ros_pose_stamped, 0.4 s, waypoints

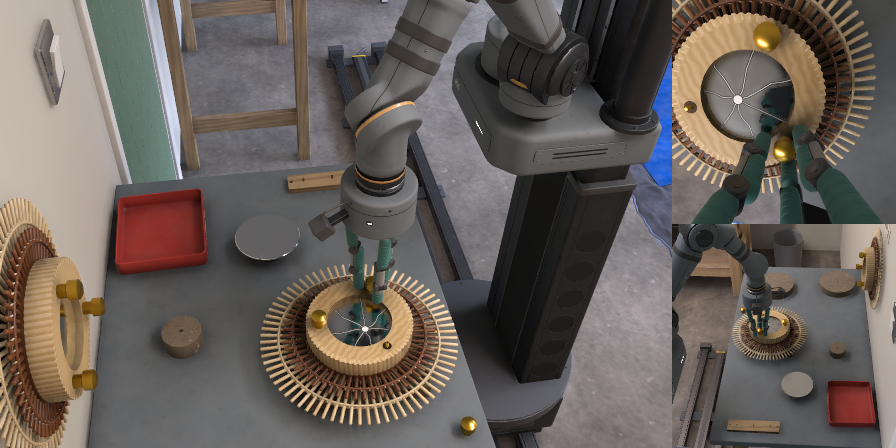R 378 334 99, 0 0 -100, 91 -42 0, 28. Camera 544 1011 886, -12 -71 -69, -99 16 0
pose: {position: {x: 0.3783, y: 0.3344, z: 0.0987}, orientation: {x: -0.842, y: -0.539, z: -0.001, w: 0.001}}
gripper: {position: 0.0279}

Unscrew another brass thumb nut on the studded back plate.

pose: {position: {x: 0.3784, y: 0.3343, z: 0.0985}, orientation: {x: -0.915, y: -0.404, z: -0.001, w: 0.001}}
gripper: {position: 0.0139}
